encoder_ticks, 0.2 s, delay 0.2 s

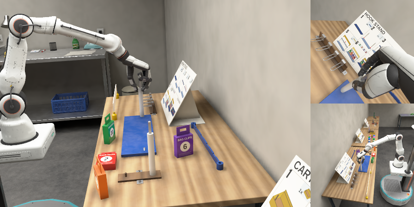R joints -15 9 102 -2 35 -21, 659 194 182, 2 0 -100, 93 36 2, 12, tips 31 50 176, 27 89 177, 2 78 178, -14 59 88, -31 57 80. Torso joints 403. Base. Camera 608 -1439 616, 8 95 -31, 99 -10 -5
1881,2156,3210,2027,2451,1814,12,31,50,176,27,89,177,2,78,178,-14,59,88,-31,57,80,403,0,0,2048

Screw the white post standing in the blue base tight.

1880,2155,3210,2027,2451,1814,18,13,47,176,42,78,177,14,92,178,-14,59,87,-31,58,79,403,0,0,2048
